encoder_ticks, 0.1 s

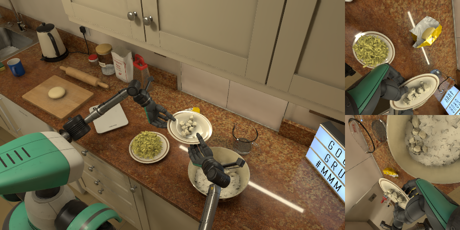R joints 59 82 -31 101 -47 53 -52, 577 -283 209, 53 80 27, 23 18 -96, 57, tips 15 15 124, 21 87 125, 4 86 125, -13 80 122, -27 82 109. L joints 97 4 -47 63 79 -90 152, 619 -126 194, 17 -95 -26, -1 -26 96, 0, tips 16 -38 124, 21 -52 126, 4 -52 125, -12 -47 121, -28 -49 109. Torso joints 176. Camera -68 -662 1082, 56 44 -70, 58 -81 -4
2723,2981,1699,3202,1513,2651,1459,57,15,15,124,21,87,125,4,86,125,-13,80,122,-27,82,109,3153,2095,1515,2770,2948,1030,3779,0,16,-38,124,21,-52,126,4,-52,125,-12,-47,121,-28,-49,109,176

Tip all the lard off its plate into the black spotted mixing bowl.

2722,2983,1700,3203,1514,2650,1459,54,15,14,124,21,83,125,4,84,125,-13,80,122,-27,81,109,3150,2098,1517,2775,2949,1032,3780,0,19,-77,102,19,-28,114,5,-41,120,-12,-45,120,-28,-49,109,176
